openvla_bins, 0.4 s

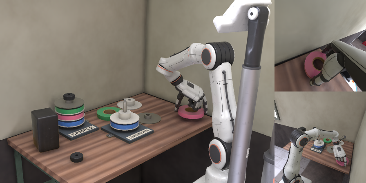R 280 96 1836, 2 83 55, 98 8 -16, 88, tips 22 -9 176, 22 139 178, 9 61 92, -14 58 82, -31 59 75. Base. Camera 757, 2 -94 -34

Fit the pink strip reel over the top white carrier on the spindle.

83 99 76 129 84 112 138 128 128 128 128 128 128 128 129 127 127 129 128 128 128 128 128 128 128
